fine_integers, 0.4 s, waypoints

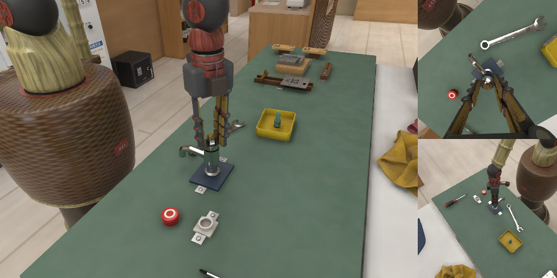R 502 -34 934, 0 0 -100, 67 74 0, 35. Camera 695 -522 1302, -31 76 -58, 94 35 -4
50249,-3354,93419,11230,29338,-10,3451

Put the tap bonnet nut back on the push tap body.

50336,-3403,93272,23087,21211,-58,2173
